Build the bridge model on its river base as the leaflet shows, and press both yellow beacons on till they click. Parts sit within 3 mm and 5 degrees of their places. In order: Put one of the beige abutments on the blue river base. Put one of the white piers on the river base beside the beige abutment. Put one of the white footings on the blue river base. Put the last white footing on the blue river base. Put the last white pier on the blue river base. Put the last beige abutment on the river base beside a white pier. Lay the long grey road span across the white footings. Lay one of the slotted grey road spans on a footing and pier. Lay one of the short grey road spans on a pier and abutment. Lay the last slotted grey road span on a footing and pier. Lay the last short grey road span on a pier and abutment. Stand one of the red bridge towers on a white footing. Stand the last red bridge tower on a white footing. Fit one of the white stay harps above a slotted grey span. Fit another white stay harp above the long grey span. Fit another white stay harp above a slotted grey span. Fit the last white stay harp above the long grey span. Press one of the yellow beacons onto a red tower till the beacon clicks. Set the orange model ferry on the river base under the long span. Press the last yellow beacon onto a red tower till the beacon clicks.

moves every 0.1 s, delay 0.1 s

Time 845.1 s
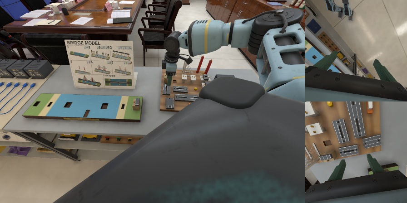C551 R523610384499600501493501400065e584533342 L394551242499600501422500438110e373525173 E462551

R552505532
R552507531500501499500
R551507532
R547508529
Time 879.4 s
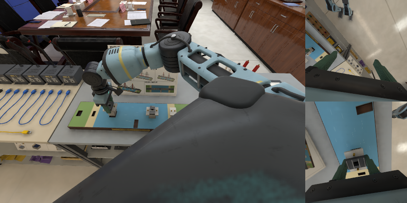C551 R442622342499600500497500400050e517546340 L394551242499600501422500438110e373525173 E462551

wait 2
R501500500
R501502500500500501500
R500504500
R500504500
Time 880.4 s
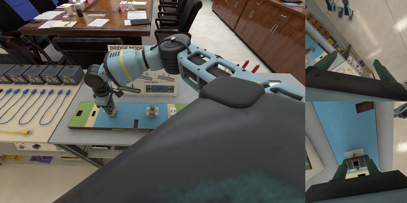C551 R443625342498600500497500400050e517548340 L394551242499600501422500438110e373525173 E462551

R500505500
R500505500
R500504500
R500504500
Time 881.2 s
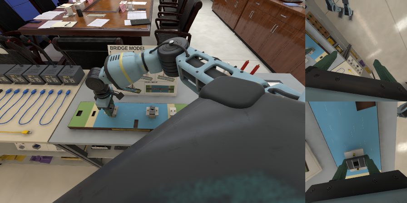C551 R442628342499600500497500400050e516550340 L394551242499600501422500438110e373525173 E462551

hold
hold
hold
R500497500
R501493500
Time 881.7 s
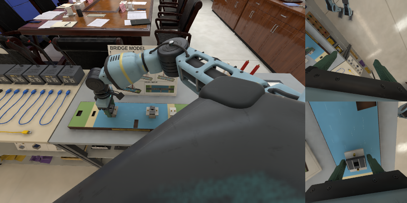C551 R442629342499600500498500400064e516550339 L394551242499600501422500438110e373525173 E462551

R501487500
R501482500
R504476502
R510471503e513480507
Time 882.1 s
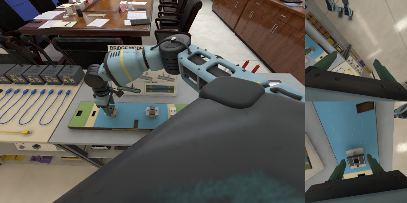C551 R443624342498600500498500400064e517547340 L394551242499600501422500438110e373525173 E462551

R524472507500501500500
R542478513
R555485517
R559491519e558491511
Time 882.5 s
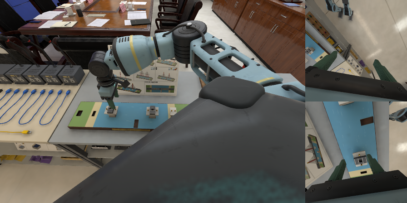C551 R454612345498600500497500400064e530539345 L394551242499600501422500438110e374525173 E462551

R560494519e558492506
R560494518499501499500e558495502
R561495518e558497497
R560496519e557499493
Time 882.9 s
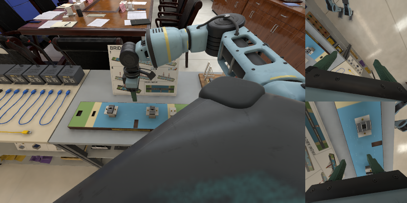C551 R480608354498600500496500400064e555536348 L394551242499600501422500438110e373525173 E462551

R560495519e555500489
R560497518500501499500e554502485
R559496519e552502481
R560496519e547503479
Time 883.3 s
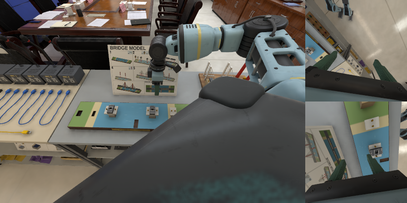C551 R507606362498600500495500400064e580536344 L394551242499600501422500438110e373525173 E462551

R560497518e544505477
R559498518e541506475
R559498519500501500500
R560498519
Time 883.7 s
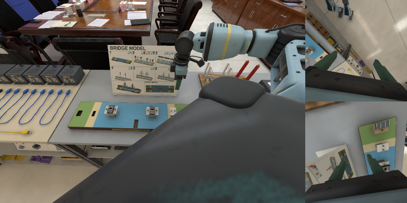C551 R533605370498600500495500400064e600538334 L394551242499600501422500438110e373525173 E462551

R560498519
R560499519
R559500519
R560500519
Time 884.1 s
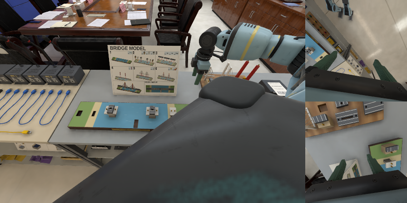C551 R560604379498600500494500400064e613541323 L394551242499600501422500438110e373525173 E462551

R560500519501501500500
R560501519
R560501519
R559501519500501499500
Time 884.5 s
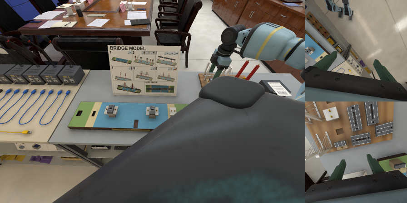C551 R587605387498600501494501400064e618542317 L394551242499600501422500438110e373525173 E462551

R559503519
R558506519
R548512517
R532522512
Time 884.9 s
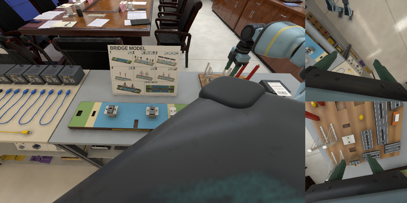C551 R613606395498600500493500400064e617542319 L394551242499600501422500438110e373525173 E462551

R517526506
R507524503
R503519502
R501514501
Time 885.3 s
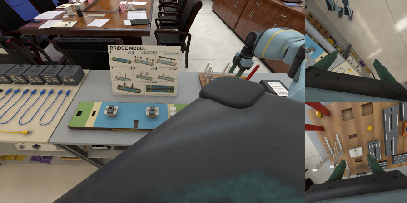C551 R623616399499600500493500400064e612543324 L394551242499600501422500438110e373525173 E462551

R500509500
hold
hold
hold
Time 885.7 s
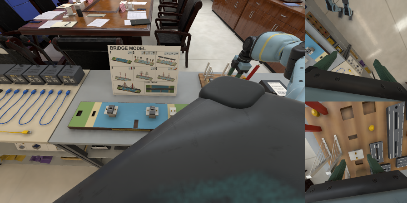C551 R623620399499600501493501400064e611544326 L394551242499600501422500438110e373525173 E462551

R500503500
R500508500500501500500
R500516500
R500521500
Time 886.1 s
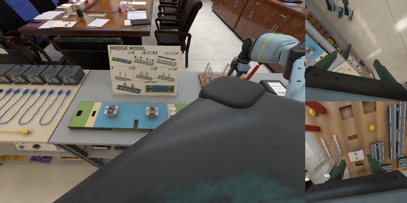C551 R623623399499600501492501400064e610545326 L394551242499600501422500438110e373525173 E462551

R500520500
R500517500
R500511500
R500505500
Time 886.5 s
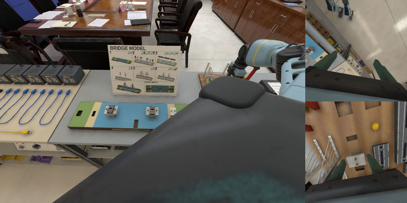C551 R623631399499600501492501400064e607548329 L394551242499600501422500438110e373525173 E462551

R500502500
hold
hold
hold
R500500500500500500460
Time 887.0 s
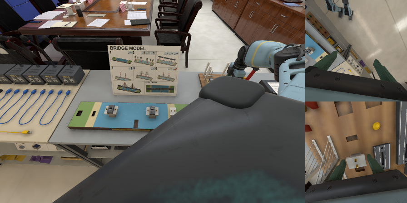C551 R623632399499600501492501400064e606548329 L394551242499600501422500438110e373525173 E462551

R500500500500500500460
R500500500500500500460
R500500500500500500490
R500500500500500500490
R500500500500500500490
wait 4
R499495500
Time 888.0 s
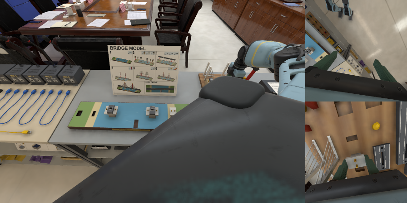C551 R623632399499600501492501400049e606548329 L394551242499600501422500438110e373525173 E462551

R499489500
R498484499
R496479499
R489472497
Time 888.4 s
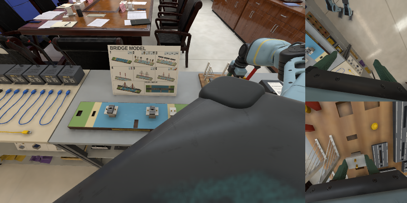C551 R622628399499600501492501400049e608546327 L394551242499600501422500438110e373525173 E462551

R479467493
R463469488
R449474484500499500500
R442481482
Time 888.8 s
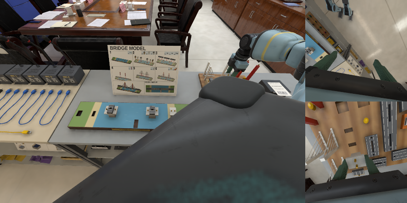C551 R613615396499600501492501400049e616542320 L394551242499600501422500438110e373525173 E462551

R439489481
R438495480
R437498480
R437500480499499501500
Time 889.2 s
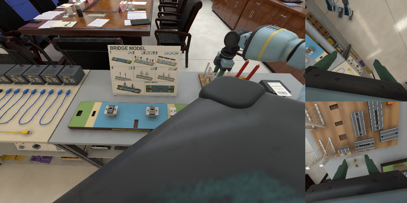C551 R587608387500600502493502400049e618541317 L394551242499600501422500438110e373525173 E462551

R438500480
R438500480
R438500480499499500500
R438499480e474499525
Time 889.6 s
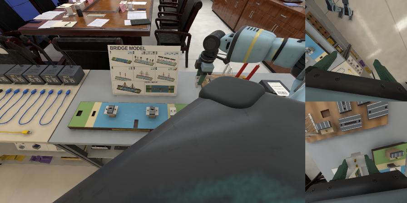C551 R559608379499600501493501400049e613542323 L394551242499600501422500438110e373525173 E462551

R438499480e471496525
R438498481
R439500480
R439499481500499501500
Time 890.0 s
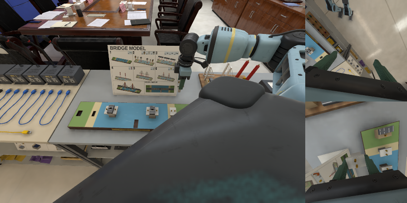C551 R532608370499600501494501400049e600541334 L394551242499600501422500438110e373525173 E462551

R438499481
R438499481e449498521
R439499481e447497517
R439499481e446500513
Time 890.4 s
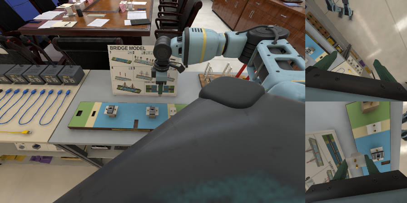C551 R504607361499600500495500400049e579541344 L394551242499600501422500438110e373525173 E462551

R440499481499499501500e444501509
R445500482e447501505
R451498485
R462499489
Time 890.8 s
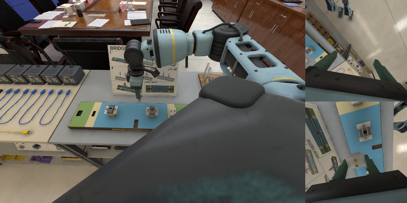C551 R478607353498600499496499400049e555542349 L394552242499600501422500438110e373525173 E462551

R473499492
R483500494
R488500496501499500500
hold
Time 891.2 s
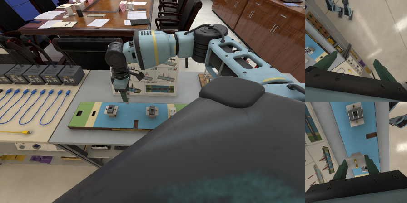C551 R465607348498600499496499400049e542542348 L394552242499600501422500438110e373525173 E462551

R498500500500500500500
R500500500
hold
hold
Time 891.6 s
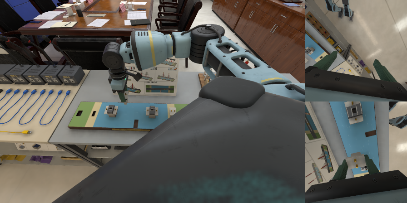C551 R463607348498600500496500400049e540543348 L394552242499600501422500438110e373525173 E462551

B503504500
B509512500
B516520500
B521526500
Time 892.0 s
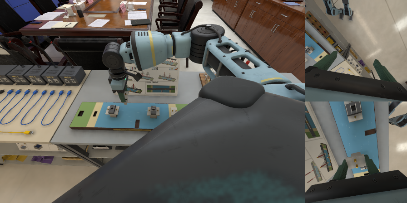C551 R463607348498600500496500400049e540543348 L394551242499600501422499438110e373525173 E462551

B524529501
B525530501
B524529500
B521526500
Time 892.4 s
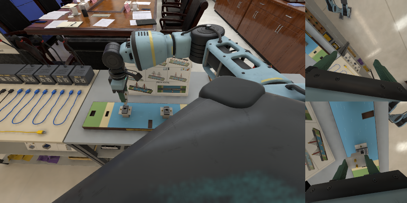C551 R463607348498600500496500400049e543543348 L394552242499600501422500438110e375525173 E462551

B516521500
B510513500
B504505500
hold
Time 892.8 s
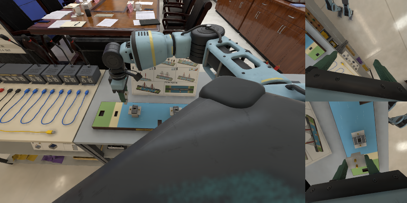C551 R464607348499600500496500400049e542543348 L394552242500600501422500438110e375525174 E462551

hold
hold
hold
hold
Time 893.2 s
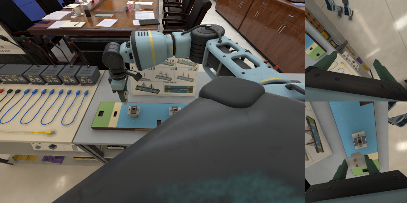C551 R463607348498600500496500400049e540543348 L394552242499600501422500438110e373525173 E462551

hold
hold
R499497500
R498494499
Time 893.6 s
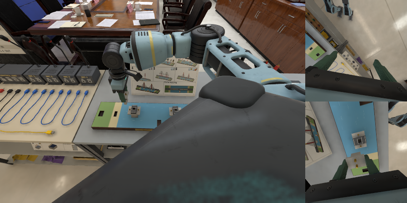C551 R463607348498600500496500400049e540543348 L394552242499600501422500438110e373525173 E462551

R496494499
R493498497
R484509495
R476521493
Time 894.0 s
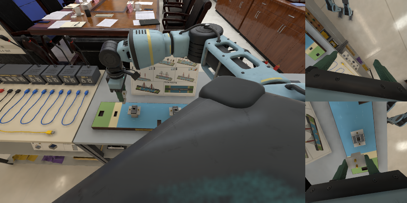C551 R460606347498600500496500400049e539542348 L394552242499600501422500438110e373525173 E462551

R472528492
R472529492
R479525493
R486519496
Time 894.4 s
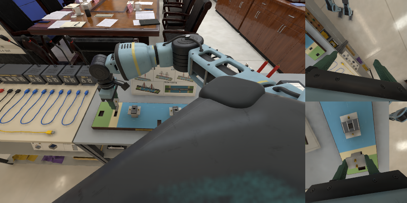C551 R449618343499600499496499400049e527548344 L394552242499600501422500438110e373525173 E462551

R492513498
R496510498
R498505499e497499499
R499502500
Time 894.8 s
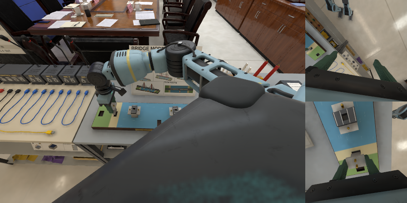C551 R446623342498600499496499400049e522552342 L394552242499600501422500438110e373525173 E462551

hold
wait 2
R501501500
R501503500
R501504500
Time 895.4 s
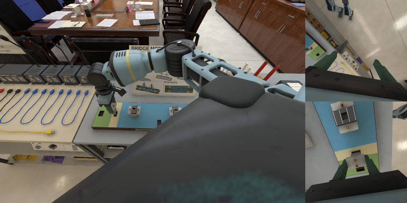C551 R446624343498600500496500400049e521552342 L394552242499600501422500438110e373525173 E462551

R500505500
R500505500
R500505499
R500504500
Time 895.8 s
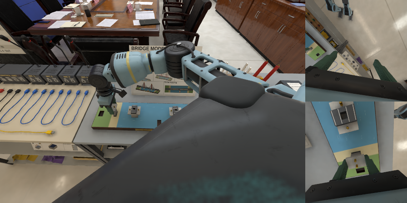C551 R446626343498600499496499400049e521553342 L394552242499600501422500438110e373525173 E462551

R500504500
R500504500
R500505500
R500505500
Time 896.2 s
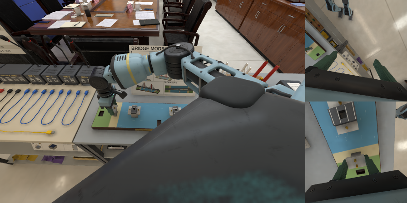C551 R446628342498600500496499400049e521554341 L394552242499600501422500438110e373525173 E462551

R500505500
R500504500
R500504500
hold
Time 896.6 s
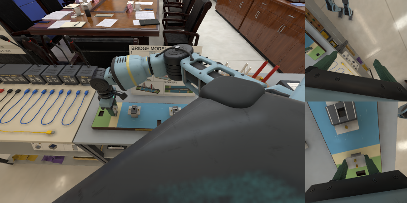C551 R446630343498600500496500400049e521555341 L394552242499600501422500438110e373525173 E462551

R500500500
hold
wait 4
R500500500500500500515
hold
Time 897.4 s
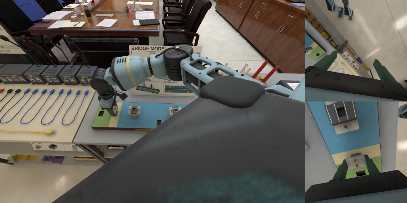C551 R446630343498600500496500400049e521556341 L394552242499600501422500438110e373525173 E462551

hold
hold
hold
R500497500
R501492500
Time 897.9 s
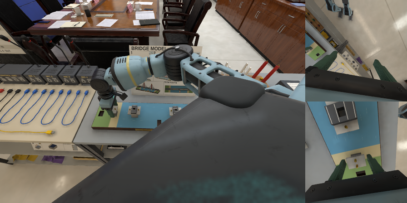C551 R446630343498600500496500400064e521555341 L394552242499600501422500438110e373525173 E462551

R502486500
R502482500500501500500
R507477502500504500500
R515473503500508500500
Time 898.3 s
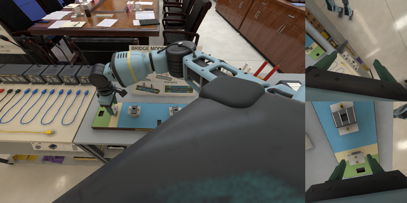C551 R447623343498600500495500400064e522553342 L394552242499600501422500438110e373525173 E462551

R530474507500515500500
R547479511500524500500e547485513
R557484514500529500500e557487511
R560488514500531500500e560491507
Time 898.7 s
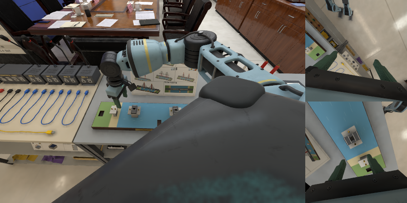C551 R462613347498600501467500406064e536547347 L394552242499600501422500438110e373525173 E462551

R561490514499531500500e560494502
R561490515499531499500e560494497
R560489516500531499500e558494492
R560491516500531500500e557495487
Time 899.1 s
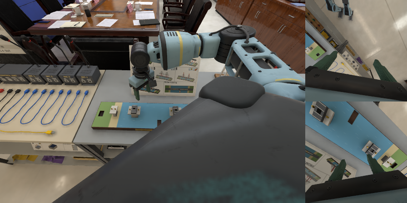C551 R489608353498600501428499431064e563543348 L394551242499600501422500438110e373525173 E462551

R560491517500531500500
R560492517499530500500
R559492517499530500500
R558491517500531500500
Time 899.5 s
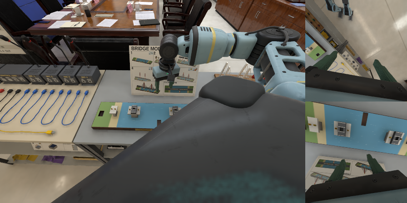C551 R516604361498600502404498472064e588542341 L394552242499600501422500438110e373525173 E462551

R559492518500531499500
R559493519500530499500
R559494520500530500500
R559494520500530500500
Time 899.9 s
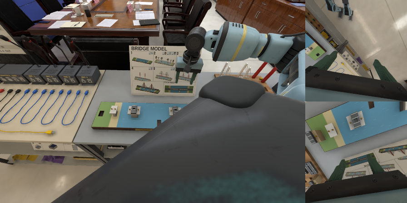C551 R542601369499600502402498518064e606541330 L394552242499600501422500438110e373525173 E462551

R559494520499530500500
R558495521499530500500
R558497522500530500500e514501483
R558499522500530499500e512502486
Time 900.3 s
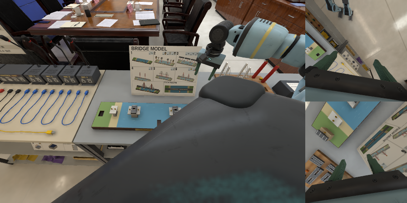C551 R568598378499600502421498561064e617541319 L394552242499600501422500438110e373525173 E462551

R558502522500529499500e508502491
R558506522500529500500e505501495
R557510522500529500500e500500500
R556512523500529500500e495500506
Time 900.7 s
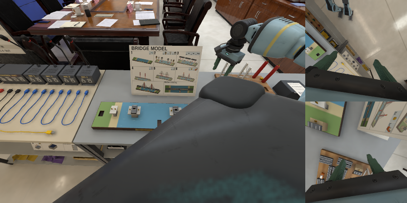C551 R594600388499600501456498590064e620541315 L394551242499600501422500438110e373525173 E462551

R554514523500528499500e490501512
R551516522500526499500
R542519519500521499500
R529526513500515499500
